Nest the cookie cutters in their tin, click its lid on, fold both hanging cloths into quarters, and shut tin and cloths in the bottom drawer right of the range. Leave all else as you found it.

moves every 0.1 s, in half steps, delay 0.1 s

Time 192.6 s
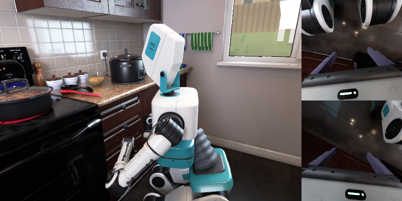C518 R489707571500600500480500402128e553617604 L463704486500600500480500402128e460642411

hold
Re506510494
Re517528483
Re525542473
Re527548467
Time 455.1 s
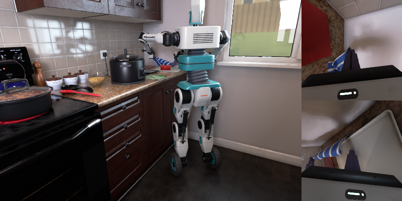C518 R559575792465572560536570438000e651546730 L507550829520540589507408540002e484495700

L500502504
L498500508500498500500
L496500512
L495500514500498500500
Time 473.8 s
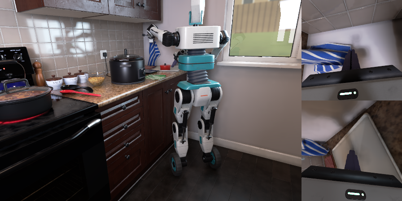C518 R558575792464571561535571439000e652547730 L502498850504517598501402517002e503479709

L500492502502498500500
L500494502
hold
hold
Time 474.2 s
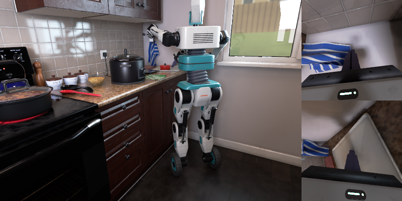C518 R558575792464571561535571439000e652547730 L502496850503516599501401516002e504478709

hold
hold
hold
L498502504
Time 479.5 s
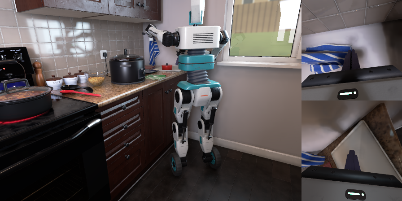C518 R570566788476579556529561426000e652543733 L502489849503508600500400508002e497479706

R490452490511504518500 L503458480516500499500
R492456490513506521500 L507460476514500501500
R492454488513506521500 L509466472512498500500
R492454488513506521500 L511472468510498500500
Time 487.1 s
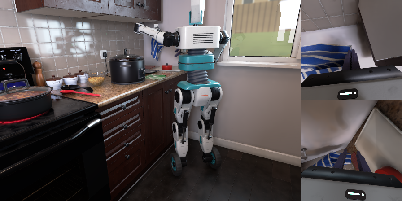C518 R565539782458549576493582443040e656548729 L514472813496488599501401488002e474475684

L518500457498498506500
L513498462496498510500e497478480
L511498468493498514500
L509498474491498516500
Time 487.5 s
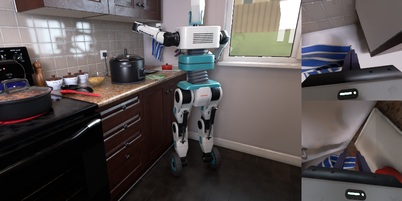C518 R565540782458549576493582443040e656548729 L517472803494490599507401490002e472471679

L507500480491498518500
L507498480491498520500
L507498480491498520500
L507498480491498518500
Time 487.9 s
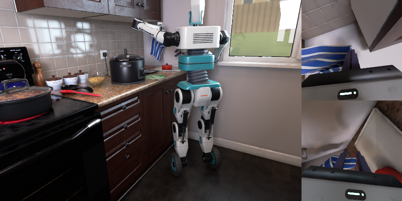C518 R565540782458549576493582443040e656548729 L519471798494495600521402497002e473466675

L507498480491498518500
L507498480489498520500
L507496480491498520500
L507498480491498520500e511470482
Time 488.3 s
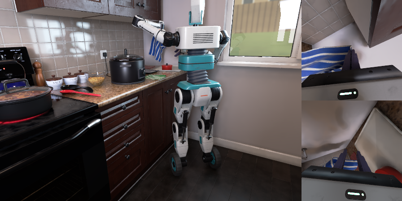C518 R565539782458549576493582443040e656548729 L520471794493501600535406504002e474461672

L505498480491498518500e513468482
L507498478489498518500
L507498478489498520500
L507498480491498520500
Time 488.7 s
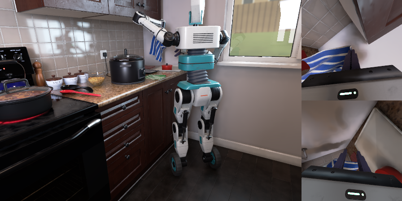C518 R565539782458549576493582443040e656548729 L521470790491506599546412510002e476456669

L505498480491498520500e506488490
L505498480491498520500e500496492
L505496480491498518500e504492492
L505498482491498516500e506490492
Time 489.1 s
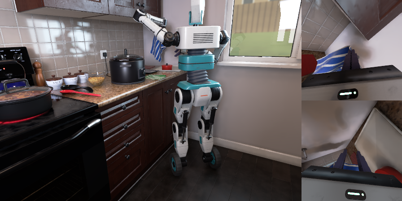C518 R565540782458549576493582443040e656548729 L523470785488511599559421516002e477453666

L507500484493498514500e504492494
L504498488496500512500e500498498
L502498492496500508500e498502500
L500500496e498502502
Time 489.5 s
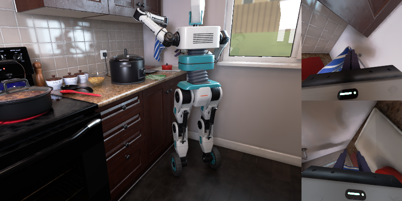C518 R565539782458549576493582443040e656548729 L524469781486515598568429521002e478451665

hold
hold
hold
hold
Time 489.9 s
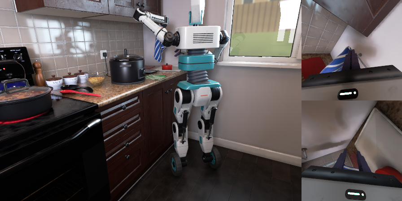C518 R565539782458549576493582443040e656548729 L524470781485516598568430521002e478451665

hold
hold
hold
L500500500500500502500
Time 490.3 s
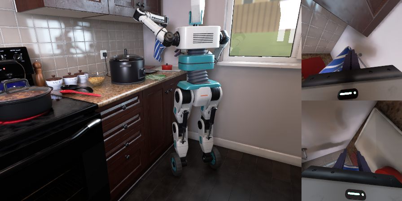C518 R565540782458549576493582443040e656548729 L524470781486516598568430521002e478451665

hold
hold
hold
hold
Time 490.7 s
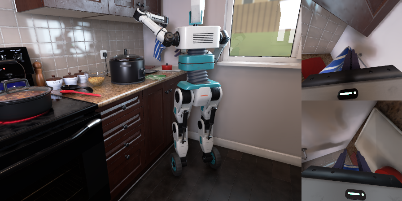C518 R565540782458549576493582443040e656548729 L524470781485516598569430521002e478451665

hold
hold
hold
hold
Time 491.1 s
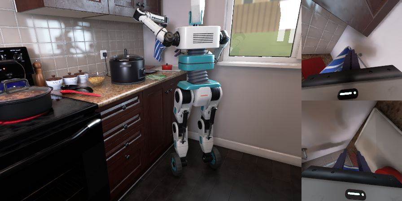C518 R565540782458549576493582443040e656548729 L524470781485516598569430521002e478451665

hold
hold
hold
hold
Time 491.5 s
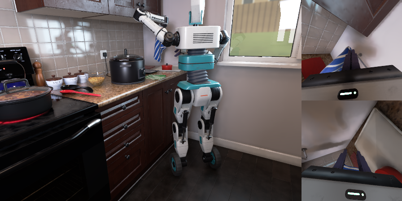C518 R565540782458549576493582443040e656548729 L524470781485516598569430521002e478451665

hold
hold
hold
hold
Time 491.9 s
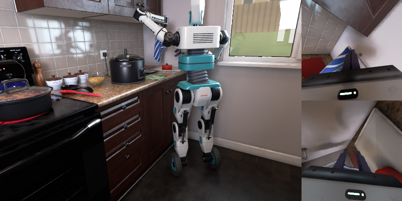C518 R565540782458549576493582443040e656548729 L524470781485516598569430521002e478451665

hold
hold
hold
hold
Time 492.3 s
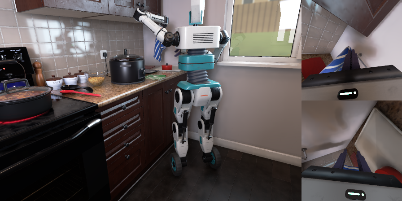C518 R565540782458549576493582443040e656548729 L524470781485516598569430521002e478451665

hold
hold
hold
hold
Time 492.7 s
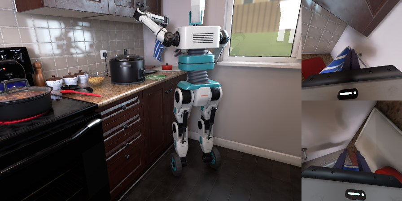C518 R565540782458549576493582443040e656548729 L524470781485516598569430521002e478451665

hold
hold
hold
hold
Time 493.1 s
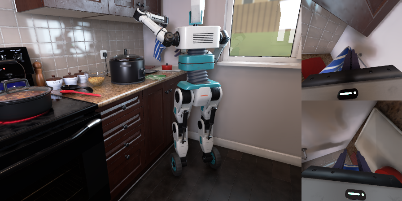C518 R565540782458549576493582443040e656548729 L524470781485516598569430521002e478451665

hold
hold
hold
hold
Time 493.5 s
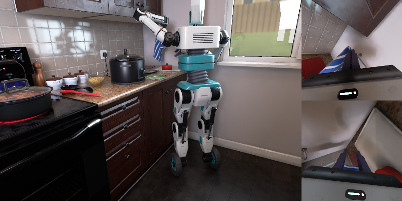C518 R565540782458549576493582443040e656548729 L524470781485516598569430521002e478451665

R498494494502500504500
R496486490504500508500
R495478484505500514500
R493472480507502518500
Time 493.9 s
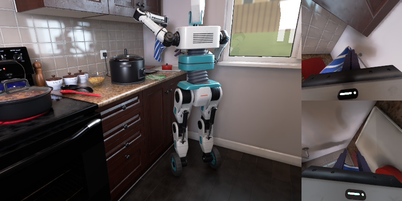C518 R565537780455546577489583445040e657550727 L524470781485516598569430521002e478451665

R493468478509502520500
R491466476509500522500
R493466476509500522500
R493466476509502522500
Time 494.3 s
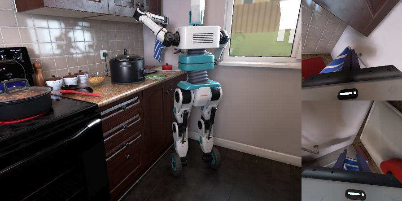C518 R563530775450533580475583450040e657553724 L524470781485516598569430521002e478451665

R491464474509502522500
R491464474509500520500
R493468478507500518500
R495474482507500518500
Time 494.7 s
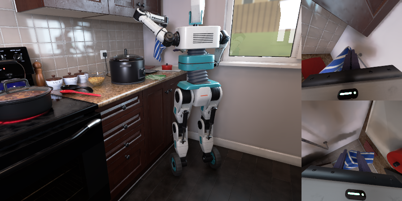C518 R561523770446520582463581456040e656556721 L524470781485516598568430521002e478451665

R497480486505500514500
R496486490504500508500
R498492494
hold
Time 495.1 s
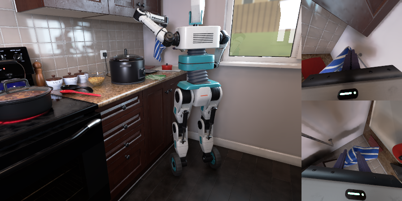C518 R560518766445511583454579459040e655559719 L524470781485516598569430521002e478451665

hold
hold
hold
hold
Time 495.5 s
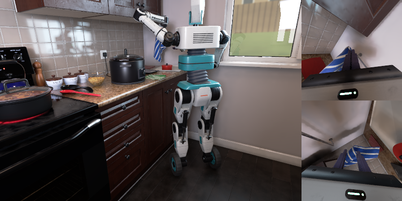C518 R560518766445511583454579459040e655559718 L524470781485516598569430521002e478451665

hold
hold
hold
B498500502
B491500511
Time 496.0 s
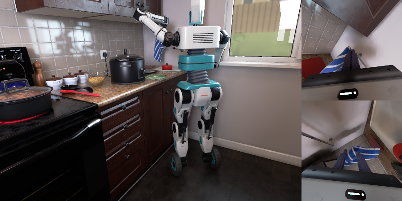C518 R560518766445511583454579459040e655559719 L524470781485516598569430521002e478451665

B480500525
R498498496 L498496492 B468499540
B457498552
B450497561
